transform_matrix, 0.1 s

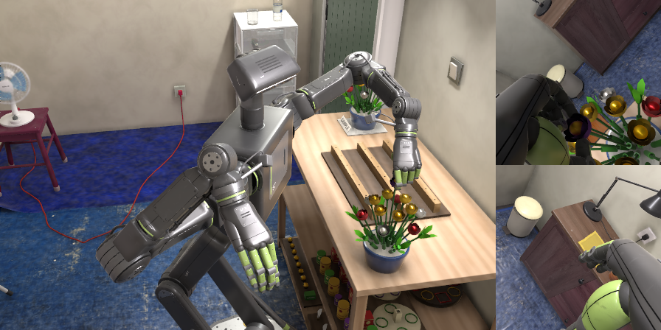R 200 -461 433, -1 0 -100, 82 -57 0, 96, tips 15 -12 123, 21 106 124, 4 106 125, -13 107 122, -28 104 102. L 416 124 296, 1 1 -100, -23 97 1, 15, tips 17 -24 106, 17 -66 108, 7 -43 73, -10 -40 65, -22 -39 58. Base. Camera 472 -1177 1149, -31 79 -53, 93 36 -2
right matrix: 0.566 0.825 -0.007 0.200 0.825 -0.566 -0.004 -0.461 -0.007 -0.003 -1.000 0.433; gripper: 0.096; thumb: 0.015 -0.012 0.123; index: 0.021 0.106 0.124; middle: 0.004 0.106 0.125; ring: -0.013 0.107 0.122; little: -0.028 0.104 0.102
left matrix: -0.973 -0.229 0.011 0.416 -0.228 0.973 0.011 0.124 -0.013 0.009 -1.000 0.296; gripper: 0.015; thumb: 0.017 -0.024 0.106; index: 0.017 -0.066 0.108; middle: 0.007 -0.043 0.073; ring: -0.010 -0.040 0.065; little: -0.022 -0.039 0.058
base: 0.000 0.000 0.000

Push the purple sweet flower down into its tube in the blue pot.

right matrix: 0.566 0.825 -0.007 0.200 0.825 -0.566 -0.005 -0.461 -0.008 -0.003 -1.000 0.433
left matrix: -0.973 -0.229 0.011 0.416 -0.229 0.973 0.011 0.123 -0.013 0.008 -1.000 0.293; index: 0.017 -0.065 0.108
